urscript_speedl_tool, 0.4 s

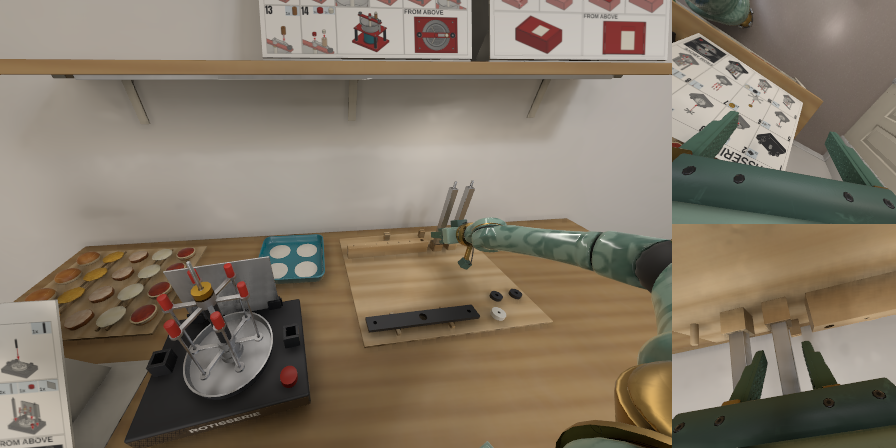R 365 457 625, -11 58 81, -99 0 -13, 45. L -712 191 22, 0 100 0, -91 0 -43, 110. Base. Head -25 34. Camera 1437, 0 55 83, 100 0 0

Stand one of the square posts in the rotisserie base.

speedl(in_tool([0.000, 0.001, 0.023, 0.02, -0.01, 0.01]), a=5) # right
rq_move(151) # right
speedl(in_tool([0.000, 0.000, 0.000, 0.00, 0.00, 0.00]), a=5) # left
rq_move(0) # left
set_base([0.000, 0.000, 0.000])
set_head([0.00, 0.00])
